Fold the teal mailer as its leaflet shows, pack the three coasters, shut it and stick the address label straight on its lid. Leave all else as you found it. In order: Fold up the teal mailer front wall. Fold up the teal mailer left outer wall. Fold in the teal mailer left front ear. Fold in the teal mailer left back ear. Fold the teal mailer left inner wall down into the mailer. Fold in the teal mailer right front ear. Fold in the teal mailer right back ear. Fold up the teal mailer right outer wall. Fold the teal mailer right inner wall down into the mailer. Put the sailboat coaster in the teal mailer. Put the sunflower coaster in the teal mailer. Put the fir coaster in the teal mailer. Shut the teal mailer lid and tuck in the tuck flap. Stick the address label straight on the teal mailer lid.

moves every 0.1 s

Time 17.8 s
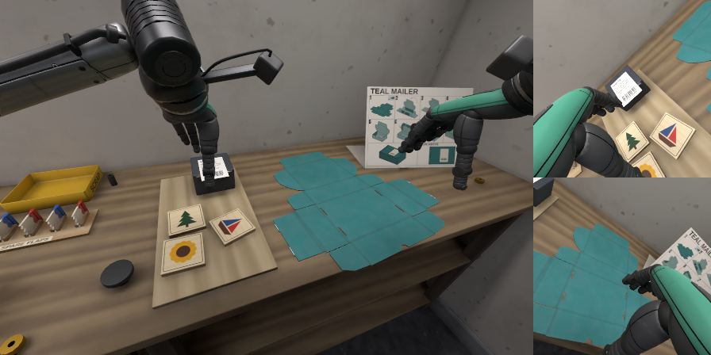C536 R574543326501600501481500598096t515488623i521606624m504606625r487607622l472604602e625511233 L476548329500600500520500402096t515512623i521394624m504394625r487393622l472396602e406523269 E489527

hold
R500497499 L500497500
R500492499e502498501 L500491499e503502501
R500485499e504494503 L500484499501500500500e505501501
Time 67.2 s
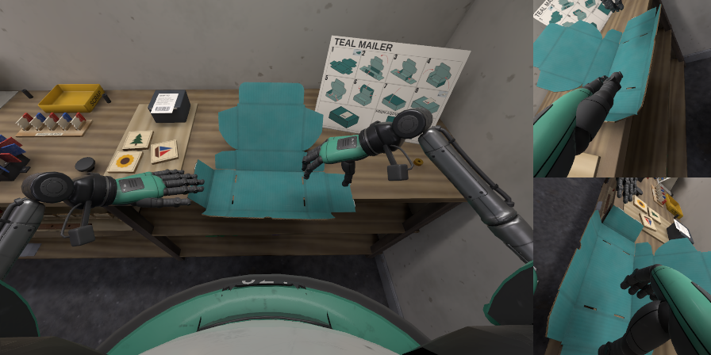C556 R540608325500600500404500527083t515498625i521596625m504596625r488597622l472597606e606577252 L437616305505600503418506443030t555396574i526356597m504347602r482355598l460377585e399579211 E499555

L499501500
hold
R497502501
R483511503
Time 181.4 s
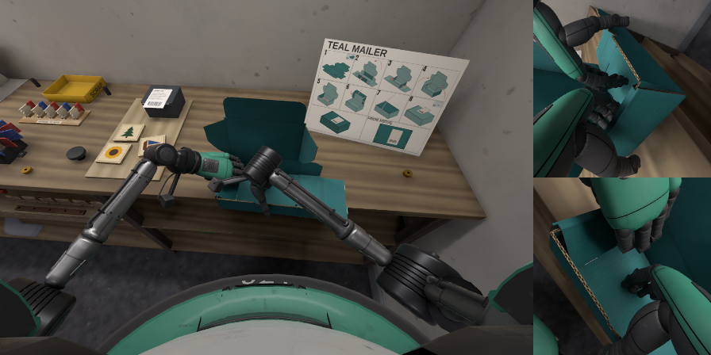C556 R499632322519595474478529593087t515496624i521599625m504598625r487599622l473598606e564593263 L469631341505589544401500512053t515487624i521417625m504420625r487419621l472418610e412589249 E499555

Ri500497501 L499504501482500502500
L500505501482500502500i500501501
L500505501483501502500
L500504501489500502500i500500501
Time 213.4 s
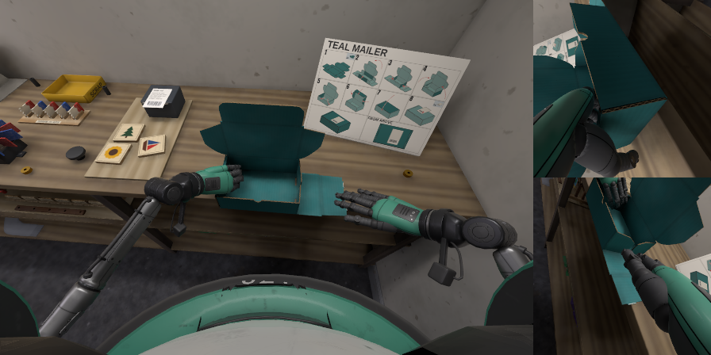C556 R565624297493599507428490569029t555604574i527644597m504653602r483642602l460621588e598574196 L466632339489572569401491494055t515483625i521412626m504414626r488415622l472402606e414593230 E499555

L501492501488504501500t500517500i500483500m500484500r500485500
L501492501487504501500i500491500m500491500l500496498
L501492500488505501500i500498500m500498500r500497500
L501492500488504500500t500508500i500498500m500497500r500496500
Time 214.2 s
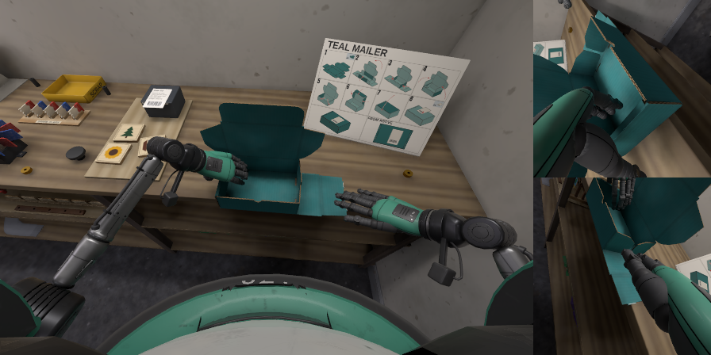C556 R565624297493599507428490569029t555604574i527644597m504653602r483642602l460621588e598574196 L468628338489591539401485506093t514506625i521398626m504399626r488399622l472396602e414590248 E499555

L507499498484496508500
L507499498484496508500i500502500
L507499498485496508500
L506500499486497508500
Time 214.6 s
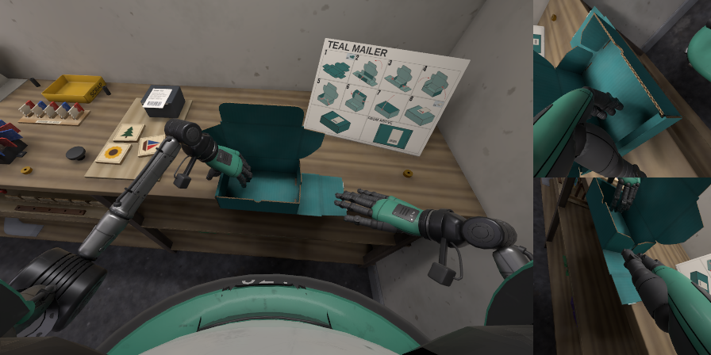C556 R565624297493599507428490569029t555604574i527644597m504653602r483642602l460621588e598574196 L470629336476596517403475504091t514506625i521400626m504400626r488399622l472396602e420589259 E499555

L505503500491498507500l500501501
L503506500497499505500l500502501
L503511499500500504500l500503502
R500499500 L502513499500500503500l500502501
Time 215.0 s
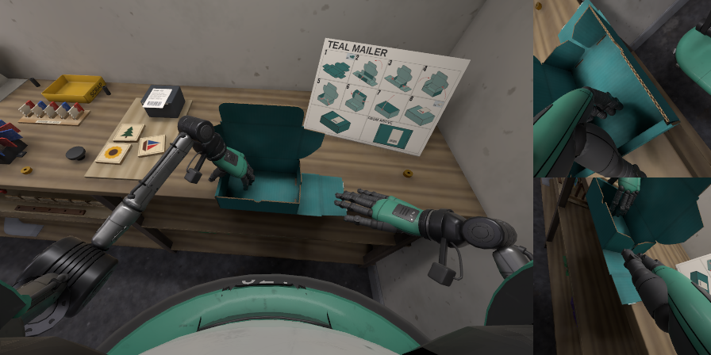C556 R565624297493599507428490569029t555604574i527644597m504653602r483642602l460621588e598574196 L472632336469594512405469505091t514506625i521400626m504400626r488399622l472400604e423588263 E499555

L501509500
L499506500
hold
Li501497500
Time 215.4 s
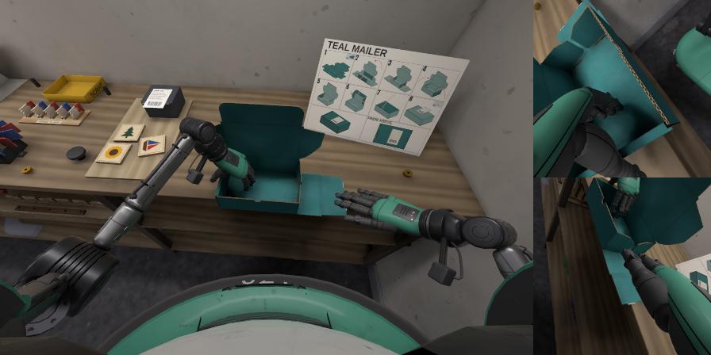C556 R565624297493599507428490569029t555604574i527644597m504653602r483642602l460621588e598574196 L472632336470595512405469505090t514506625i521402626m504400626r488399622l472400604e424588264 E499555

R499502498500501500500 Li501497499
R494510481501505501500 L499507500
R488520464503509503500 L499508500i500494498
R484528457504512503500 L499508499i500491497m500499500
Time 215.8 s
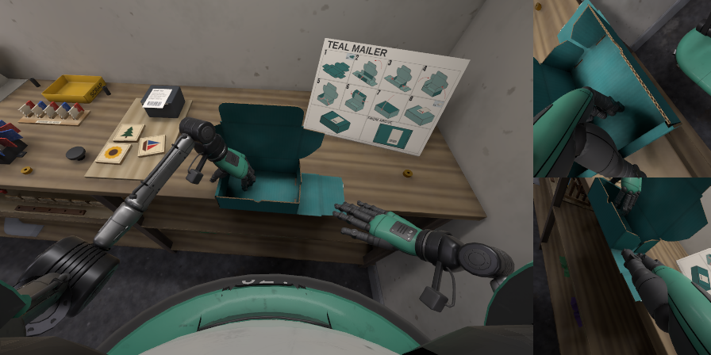C556 R562629287490599510435486574029t555604574i527644597m504653602r483642601l460621588e591572187 L472632336471595512405470505089t514506625i521404627m504401626r488399622l472400604e423588264 E499555

R482533462505512503500 Li500490496
R481539477506510501500 Li500489495
R482543492507506498500e473504492 Li501489495
R481545505509500495500e483516506 L500508500500500503500i501487494m501499500
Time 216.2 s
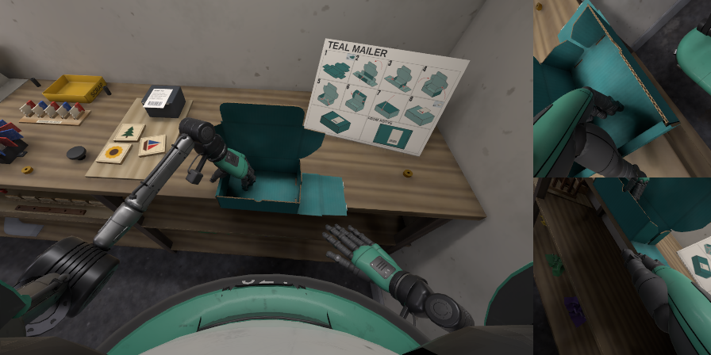C556 R554645279493598521444479580029t555604574i527644597m504653602r483642601l460621588e577567176 L472632336471595512405470505090t514506625i521402627m504400625r488399622l472400604e424588264 E499555

R480542512509496493500 Li501485493
R485528519507495494500 Li501485492
R492512526504497496500
R499502535e501523523 Li500492497
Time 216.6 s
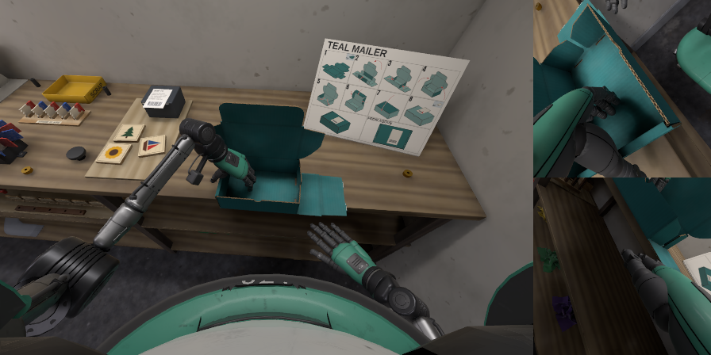C556 R549655288498596529438476575029t555604574i527644597m504653602r483642601l460621588e574576182 L472633336471595512405470505095t514506625i522390620m505401625r488399622l472400604e423588263 E499555

R503498539e506523527 Li500495499m499499501
R504488529e505513517 Li500500501m499498501
R502478514499499500500l500501498e501503504
R500471509497496501500l499502497e503501504 Li500503503
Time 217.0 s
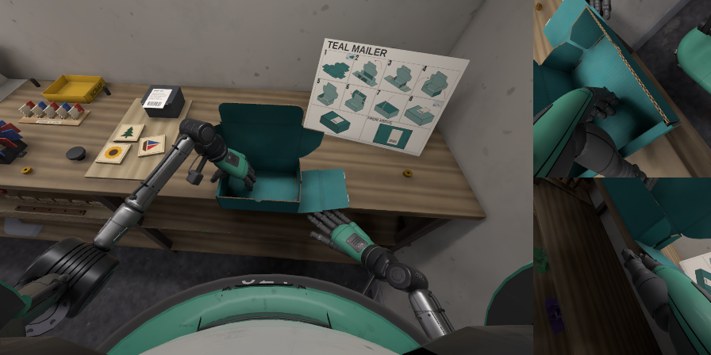C556 R550650297498596528437478574028t555604574i527644597m506651604r483642601l461620588e575582189 L472632336471595512405470505095t514506625i521390621m504401625r488399622l472400604e423588263 E499555

R499469513495492501500e510507514 L498507499i501505503m499497501
R498470522493490500500m498503497 Li501507504
R495474525492490499500i500499500m498504496 Li502509503
R490473522493491497500i499501499m499504496 Li503511504m501496500
